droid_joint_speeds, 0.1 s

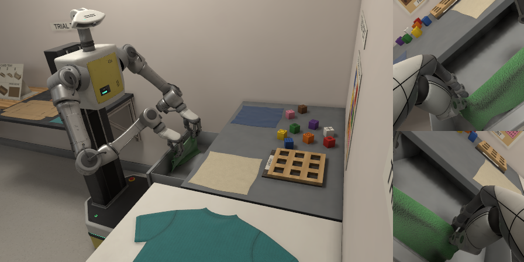R joints 27 30 -57 122 5 -90 65, 531 -80 764, 1 0 -100, 99 10 1, 1, tips 16 38 134, 24 55 136, 5 55 137, -11 51 131. L joints 24 33 -54 124 6 -88 62, 528 107 763, 1 0 -100, -99 10 -1, 0, tips 18 -46 133, 26 -60 137, 7 -61 135, -11 -52 131. Torso joints 677. Base. Camera 1200 -1124 1528, -41 78 -47, 91 41 -11

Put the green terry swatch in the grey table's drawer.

[0.09, 0.04, -0.11, -0.17, -0.07, 0.19, 0.08, 1.00, 0.000, 0.000, 0.000, 0.000, 0.000, 0.000, 0.000, 0.000, 0.000, 0.000, 0.000, 0.000, 0.06, -0.04, 0.01, -0.20, 0.03, 0.13, -0.02, 1.00, 0.000, 0.000, 0.000, 0.000, 0.000, 0.000, 0.000, 0.000, 0.000, 0.000, 0.000, 0.000, 0.001, 0.000, 0.000, 0.00]
